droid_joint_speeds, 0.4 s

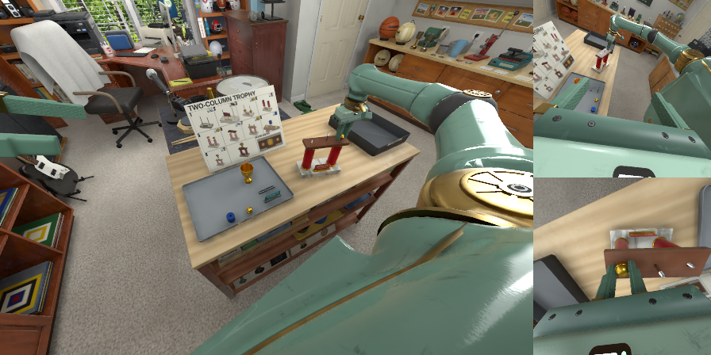R joints 73 75 -74 61 118 -100 30, 422 -634 189, 1 0 -100, 23 97 1, 22. L joints 74 38 -42 101 -81 88 -55, 428 58 487, -17 -92 -37, -98 12 15, 110. Torso joints 404. Camera 108 -44 618, 54 -38 -76, -58 -82 0

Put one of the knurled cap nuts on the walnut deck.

[0.05, 0.01, -0.06, 0.01, 0.00, 0.03, 2.00, 1.00, 0.00, 0.00, 0.00, 0.00, 0.00, 0.00, 0.00, 0.00, 0.000]
